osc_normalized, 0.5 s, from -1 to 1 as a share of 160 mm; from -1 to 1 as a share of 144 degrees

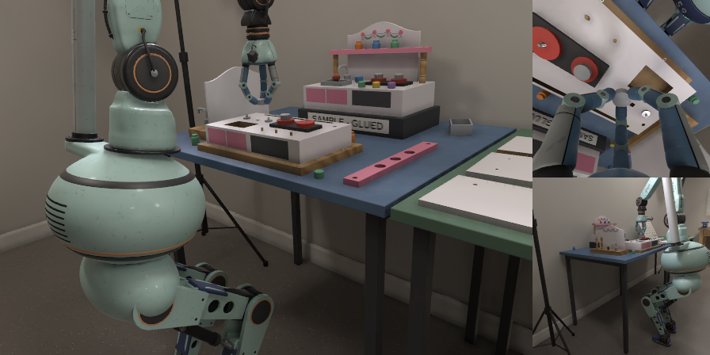R 262 -49 905, 0 2 -100, -11 99 2, 20, tips 0 -18 146, 17 9 145, -15 8 146. Base. Camera -485 -850 1060, 64 69 -32, 72 -70 -7

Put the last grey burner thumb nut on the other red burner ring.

[0.076, -0.689, -0.032, -0.001, 0.000, 0.145, 0.93, 0.000, 0.000, 0.000, 0.000, 0.000, 0.000, 0.000, 0.000, 0.000, 0.000, 0.000, 0.000]
